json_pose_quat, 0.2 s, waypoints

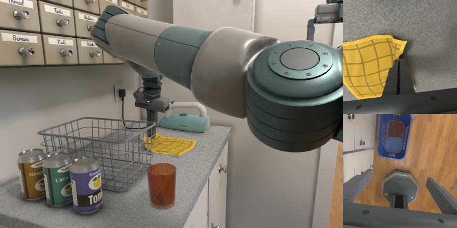R 595 91 1237, 0 0 -100, 0 -100 0, 128. L 623 705 962, 17 12 -98, 6 99 14, 2. Camera -260 272 1254, 91 36 -21, 36 -93 -2
{"right": {"position": [0.595, 0.091, 1.237], "rotation": [0.001, 1.000, 0.000, -0.001], "gripper": 0.128}, "left": {"position": [0.623, 0.705, 0.962], "rotation": [0.082, 0.034, 0.994, 0.065], "gripper": 0.002}}

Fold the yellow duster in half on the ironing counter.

{"right": {"rotation": [0.000, 1.000, 0.000, -0.001]}, "left": {"position": [0.622, 0.665, 0.980], "rotation": [0.068, 0.038, 0.984, 0.161]}}
